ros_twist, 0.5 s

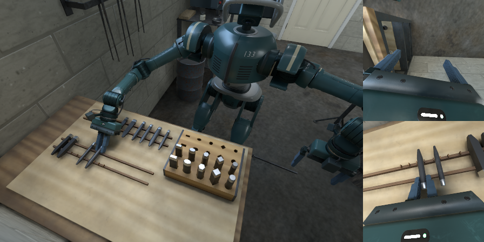R 671 -304 33, 70 13 -70, 20 -98 1, 15. L 379 420 114, 0 0 -100, 0 100 0, 110. Base. Camera 852 190 664, -58 -35 -74, -53 85 1

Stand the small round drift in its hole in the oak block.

right_twist: {linear: {x: -0.002, y: 0.003, z: 0.053}, angular: {x: 0.00, y: 0.00, z: 0.01}}
right_gripper: {position: 0.000}
left_twist: {linear: {x: 0.000, y: 0.000, z: 0.000}, angular: {x: 0.00, y: 0.00, z: 0.00}}
left_gripper: {position: 0.110}
cmd_vel: {linear: {x: 0.000, y: 0.000}, angular: {z: 0.000}}
